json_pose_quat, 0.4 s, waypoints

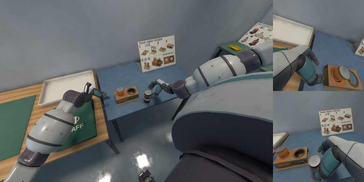R 442 -440 118, 37 44 -81, 76 -66 -1, 77, tips 21 10 153, 30 107 155, 6 107 154. L 642 -159 97, -24 -69 -68, -95 2 31, 25, tips 21 -26 153, 22 -90 155, 9 -54 93. Base. Head -38 50. Camera 120 -48 719, 50 -40 -77, -62 -79 0
{"right": {"position": [0.442, -0.440, 0.118], "rotation": [0.131, -0.867, -0.394, -0.275], "gripper": 0.077, "thumb": [0.021, 0.010, 0.153], "index": [0.030, 0.107, 0.155], "middle": [0.006, 0.107, 0.154]}, "left": {"position": [0.642, -0.159, 0.097], "rotation": [0.368, 0.683, -0.612, 0.156], "gripper": 0.025, "thumb": [0.021, -0.026, 0.153], "index": [0.022, -0.090, 0.155], "middle": [0.009, -0.054, 0.093]}, "base": [0.000, 0.000, 0.000], "head": [-0.668, 0.872]}

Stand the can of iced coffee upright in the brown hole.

{"right": {"position": [0.453, -0.427, 0.094], "rotation": [0.130, -0.868, -0.392, -0.275], "gripper": 0.067, "thumb": [0.021, 0.015, 0.153], "index": [0.030, 0.102, 0.155], "middle": [0.006, 0.103, 0.154]}, "left": {"index": [0.022, -0.090, 0.154]}}
